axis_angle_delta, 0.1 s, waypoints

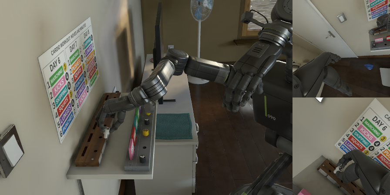R 748 -257 978, 36 -20 -91, 82 -39 41, 14, tips 15 31 124, 24 59 125, 6 61 125, -10 41 57, -22 41 52. L 509 113 1179, 0 0 -100, -100 0 0, 96, tips 15 12 123, 21 -106 124, 4 -106 125, -13 -107 122, -28 -104 102. Base. Camera 1011 503 1501, -44 -77 -46, -85 52 -7

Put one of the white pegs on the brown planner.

right position: 2.4 -1.5 -0.8; rotation: -0.52 -0.85 0.05 2.4; gripper: 0.0; thumb: 0.2 2.0 -0.7; index: -0.2 -0.9 -0.3; middle: 0.0 -0.9 -0.4; ring: 0.0 0.0 0.1; little: 0.0 0.0 0.0
left position: -0.1 0.0 0.0
base: 0.0 0.0 0.0
